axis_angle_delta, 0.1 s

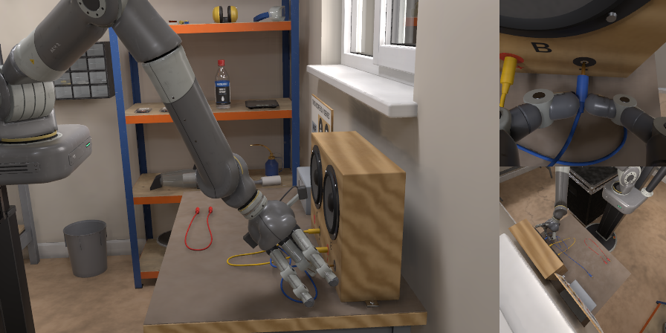R 682 -186 53, 67 -2 -74, -3 -100 0, 4, tips 0 -16 158, 30 125 155, 0 12 160, -30 127 155. Camera 500 -1142 537, 5 96 -26, 100 -6 -3

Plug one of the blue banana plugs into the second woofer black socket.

position: 0.2 0.0 -0.1; gripper: 0.0; thumb: 0.0 1.4 -0.9; index: 0.0 0.0 0.0; middle: 0.0 -2.2 -1.5; ring: 0.0 0.0 0.0
